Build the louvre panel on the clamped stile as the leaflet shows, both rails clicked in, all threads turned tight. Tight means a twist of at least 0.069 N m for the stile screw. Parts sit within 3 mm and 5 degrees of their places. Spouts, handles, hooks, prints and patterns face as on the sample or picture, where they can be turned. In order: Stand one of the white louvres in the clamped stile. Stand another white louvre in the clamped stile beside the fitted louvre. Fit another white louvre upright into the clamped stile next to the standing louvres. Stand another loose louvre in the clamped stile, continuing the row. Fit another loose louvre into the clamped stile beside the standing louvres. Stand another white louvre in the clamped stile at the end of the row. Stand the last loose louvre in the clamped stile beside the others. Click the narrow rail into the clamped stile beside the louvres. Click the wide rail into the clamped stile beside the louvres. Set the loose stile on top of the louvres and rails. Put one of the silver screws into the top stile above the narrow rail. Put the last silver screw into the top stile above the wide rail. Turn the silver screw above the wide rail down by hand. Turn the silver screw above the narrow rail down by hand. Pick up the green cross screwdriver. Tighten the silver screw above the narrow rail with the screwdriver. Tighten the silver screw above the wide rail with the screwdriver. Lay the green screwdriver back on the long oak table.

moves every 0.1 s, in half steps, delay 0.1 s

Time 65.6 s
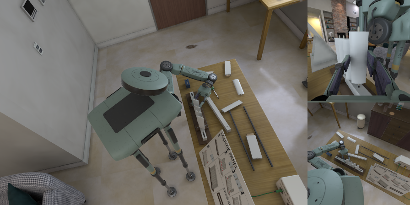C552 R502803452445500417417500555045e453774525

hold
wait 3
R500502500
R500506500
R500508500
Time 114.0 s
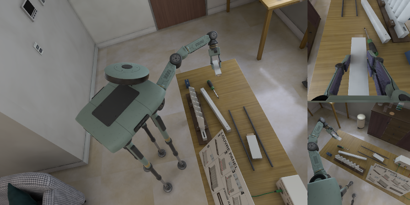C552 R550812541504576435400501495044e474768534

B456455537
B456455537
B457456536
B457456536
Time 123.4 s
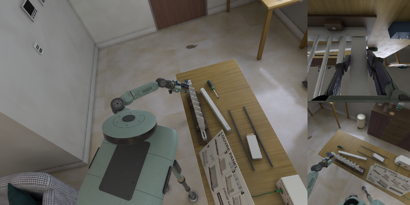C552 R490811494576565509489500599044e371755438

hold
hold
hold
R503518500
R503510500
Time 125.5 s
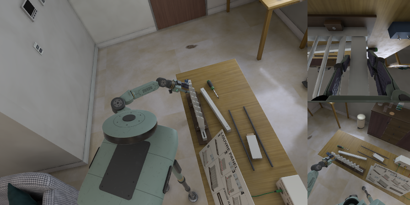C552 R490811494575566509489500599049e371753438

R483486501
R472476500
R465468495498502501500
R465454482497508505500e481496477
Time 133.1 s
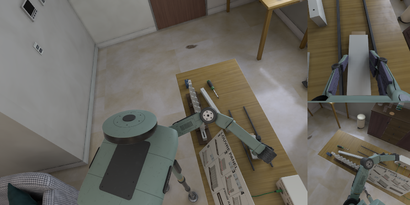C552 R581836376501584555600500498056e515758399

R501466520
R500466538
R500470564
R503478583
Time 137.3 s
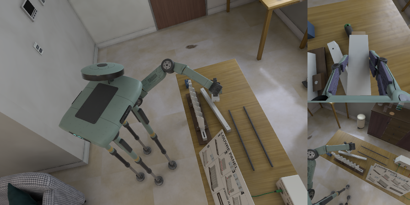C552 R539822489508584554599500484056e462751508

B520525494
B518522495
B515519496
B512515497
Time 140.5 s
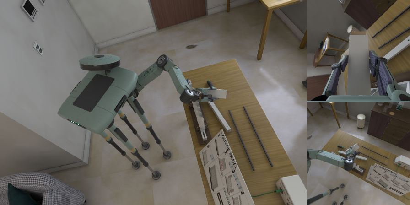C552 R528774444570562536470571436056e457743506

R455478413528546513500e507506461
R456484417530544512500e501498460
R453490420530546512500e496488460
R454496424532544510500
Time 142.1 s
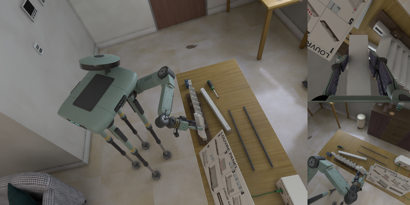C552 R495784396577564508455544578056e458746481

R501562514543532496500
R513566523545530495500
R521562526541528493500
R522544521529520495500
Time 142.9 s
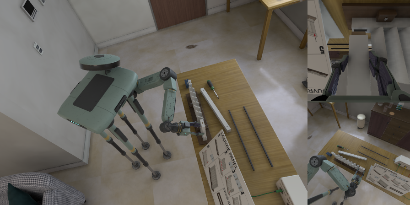C552 R500805402583555510489500599056e461750483

hold
hold
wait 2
R498500501
R498504504
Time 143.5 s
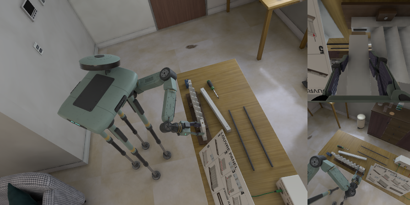C552 R500804402583554510489499599056e460750483

R499506506498500501500
R501508507
R499510506
R498510501
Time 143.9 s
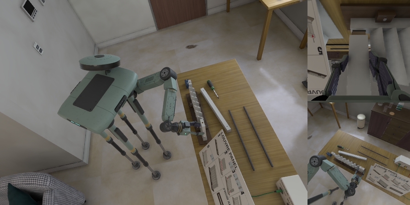C552 R500806403583555509489500599056e461751484

R500510500
R500510500
R500510500
R500510500
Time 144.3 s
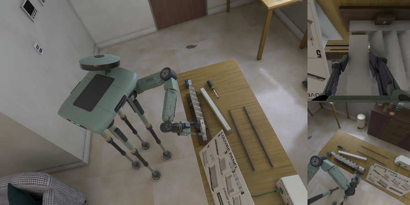C552 R500808403583555509489499599056e461752484

R500510500
R500510500
R500508500
hold
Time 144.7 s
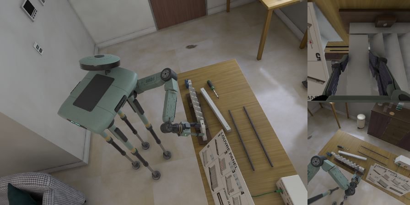C552 R500810403583555510489499599056e462753484

hold
R500508500
R500512500
R501516502
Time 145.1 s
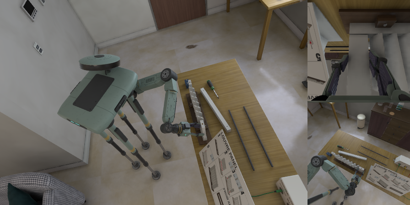C552 R499810403584554510489499599056e462753483

R501520502
R503524500
R501526502
hold
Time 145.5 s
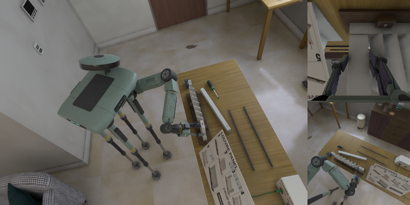C552 R499811403584553510489500599056e462753483

hold
R501526502501502507500
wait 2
R501518502
R501510502
R501502502
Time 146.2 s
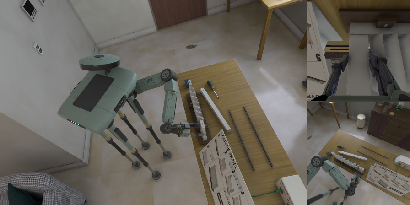C552 R500811403585553510489500599056e462753483

R500496500
hold
R500496500
hold
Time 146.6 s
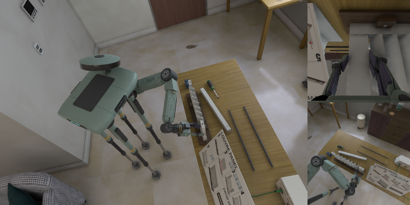C552 R500811403583555509489500599056e462753484

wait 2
R500498500
R500500500503502500510
R500500500503502500505
hold
R501502502500500500500
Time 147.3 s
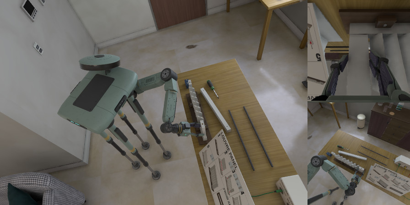C552 R500810403583555509489499599061e462753484

hold
hold
R499502498
hold
hold
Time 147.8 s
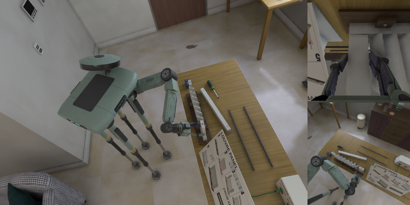C552 R500811403583555509489499599061e462753484

R493496498
R483490495
R471480495
R462474497500500503500
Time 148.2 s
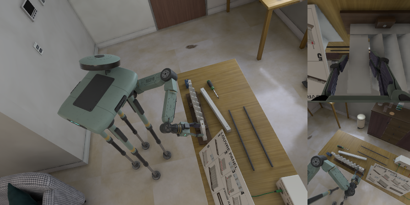C552 R498810403583555509489500599061e461752483

R463468502498492514500
R469464509497482525500
R474452521495476535500e499494508
R478440533491472543500e500494523
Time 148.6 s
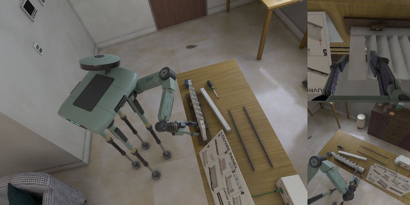C552 R490803403577563513483499599061e460749483

R487432541489472547500e500492528
R495428545489472547486
R503428549485470545500
R513428551484468544500
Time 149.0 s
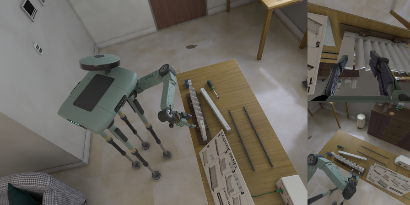C552 R487788411548585521464498593061e460747488

R523430551483470542500
R531434552479470540500e494486528
R540446553476468537500e491482530
R550456552474468534500e493486529
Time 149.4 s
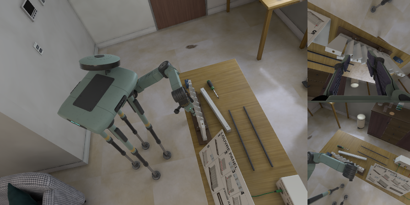C552 R492771424509599512442496581047e458744497

R559474550471468531500
R564490551469464528500
R566514550469462525500
R569532550469462519500
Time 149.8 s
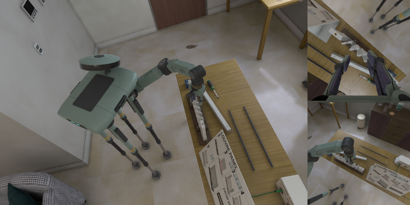C552 R503766434487599491426496567047e459746501

R566550547470460514500
R561564543470458511500
R555576543472460510500
R547584539474460506500
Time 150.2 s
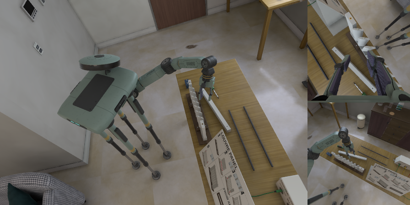C552 R519778446482590461408499538047e462762519

R540588537477460503500
R535588534478460502500
R532592533479458499500
R526592533479456499500
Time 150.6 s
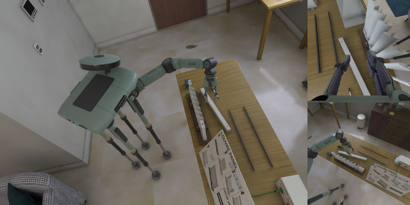C552 R528798453495581442400500508047e457780537

R521588529482456499500
R514576524485458497500
R508552517487466497500
R503524507492478499500
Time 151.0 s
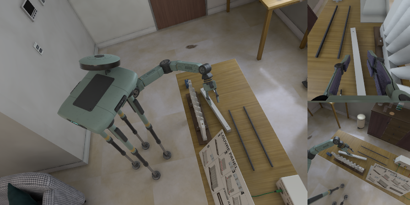C552 R532816459517572433403501476047e448794551

R501508502497490500500
R500502500
hold
hold
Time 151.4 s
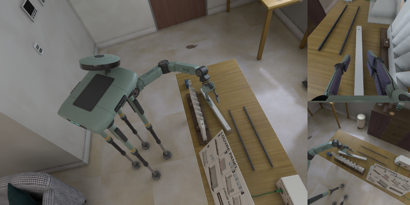C552 R532817460522571433405500469047e447795552

hold
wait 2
R500512500
R500528500
R499550498
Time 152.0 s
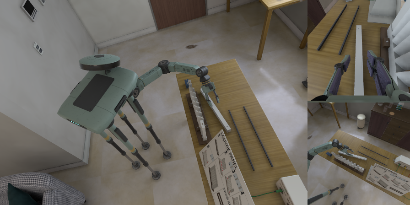C552 R532819460522571433405500469047e447795552

R499562498
R499558498
R500542500
R498530501
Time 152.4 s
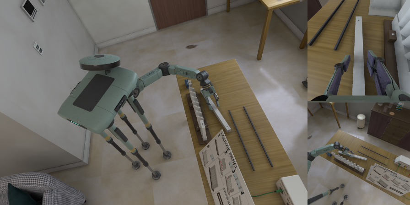C552 R532832460522571433405500469047e445803552

R500520500
R500512500
hold
hold
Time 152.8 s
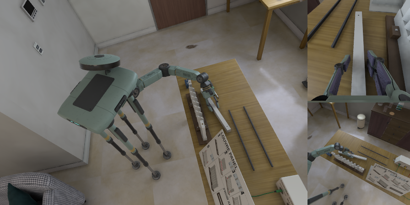C552 R532835460522571433405500469047e445804552

R500498500500500500460
R500500500500500500460
R500500500500500500460
R500500500500500500460
R500500500500500500463
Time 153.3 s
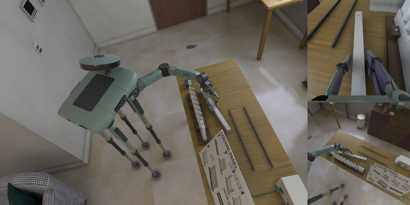C552 R532835460522571433405500469037e445804552

hold
hold
hold
hold
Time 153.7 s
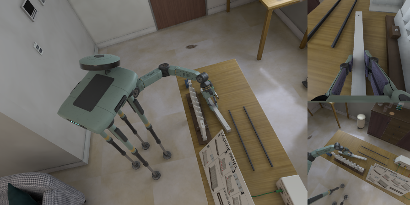C552 R532835460522571433405500469027e445804552

hold
R500488500
R500472500
R499448498500502500500
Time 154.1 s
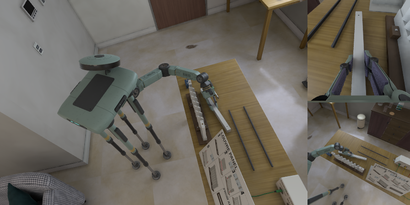C552 R532833460522571433405500469027e445803552

R496430498501506502500
R487414497501510504500
R478408492501514504500
R470408491500514503500
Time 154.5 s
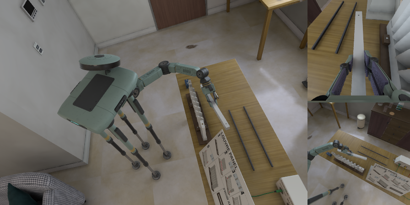C552 R531820459518572432404499473027e447796551

R466408489498512501500
R463408489497508500500
R462410487496506498500
R462410485497506497500
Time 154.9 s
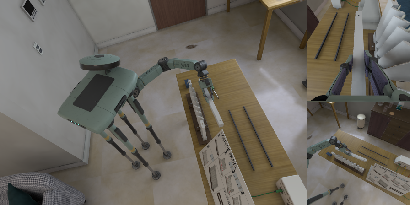C552 R522797457511571431402498482027e448784552

R463416483499506498500
R461420480500506497500
R458436480500506497500
R462464485499506498500
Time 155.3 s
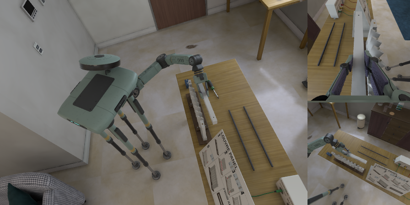C552 R514779453510571430401500487027e448774551

R471490493
R483500498500502500500
R496500501
hold
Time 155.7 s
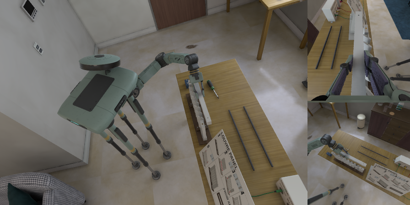C552 R508777451509571430401501489027e447774552

hold
hold
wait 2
R492500499
R480502498
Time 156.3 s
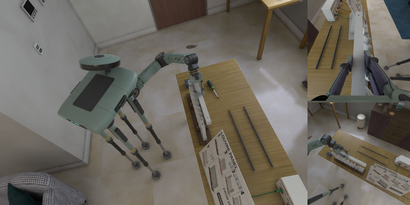C552 R508777451508571430401501489027e447774552

R472504497
R466506496
R469506497
R476504499
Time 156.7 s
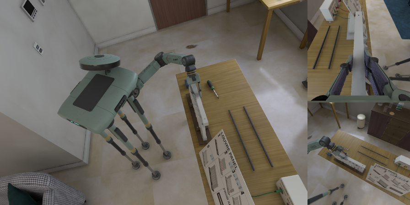C552 R502778450509571430401501489027e444775556

hold
R497500500
hold
hold
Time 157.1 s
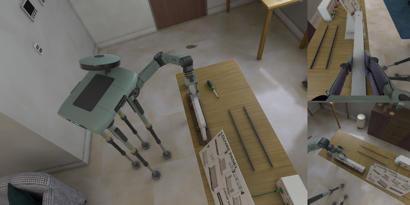C552 R500779450508571430401501489027e443775556

R500498500
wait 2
R500500500
R500504500
R498508501
R498508501
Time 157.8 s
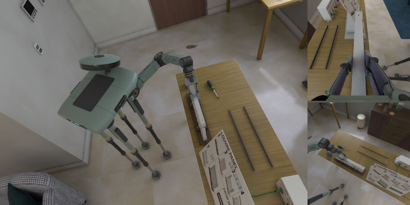C552 R500779450508571430401501489027e443776556

R500508500
R500508500
R500508500
R500508500
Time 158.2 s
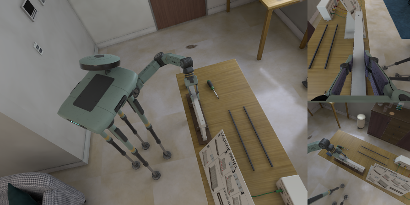C552 R500782450508571430401501489027e443777557

R498506501
hold
hold
hold
R502500499500500500512
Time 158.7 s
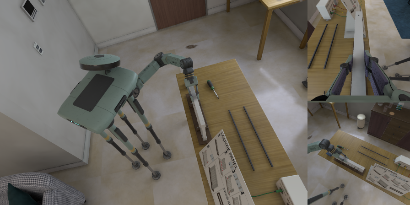C552 R499783450508571430401501489027e443778557

hold
hold
hold
hold
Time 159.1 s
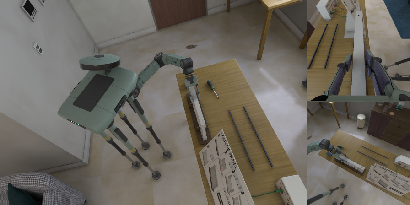C552 R500783450508571430401501489039e443778557

hold
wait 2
R500486500
R500468500
R497450500
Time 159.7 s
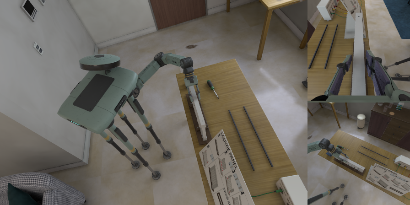C552 R500779450508571430401501489039e443776556

R499442498
R500448500
R500464500
R500478500
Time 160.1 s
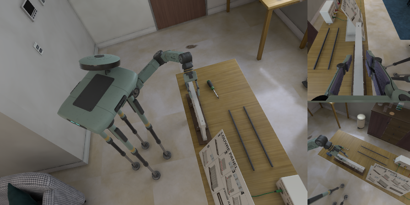C552 R499769450508571430401501489039e444770554

hold
hold
hold
B496498500
B486494499
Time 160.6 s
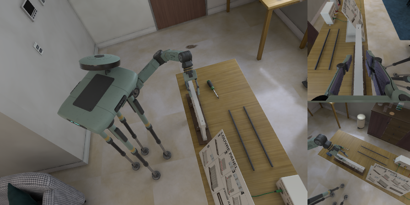C552 R499767450508571430401501489039e444769553

B472489498
B460484497
B452480497
B449479497
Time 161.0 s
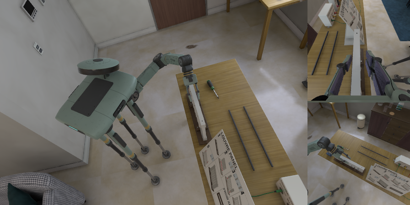C552 R498768438508571430401501489039e443769542

B451481497
B458484498
B469487498
B483493499
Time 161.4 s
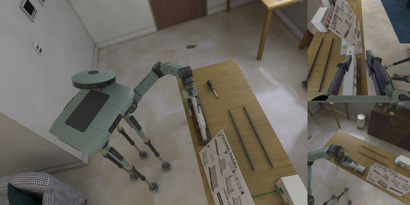C552 R495767411507571430400501490039e441769515

hold
hold
hold
hold
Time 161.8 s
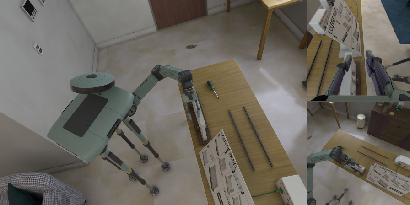C552 R494768409507571430400501490039e441769513

hold
hold
hold
hold
R498500514502498499482
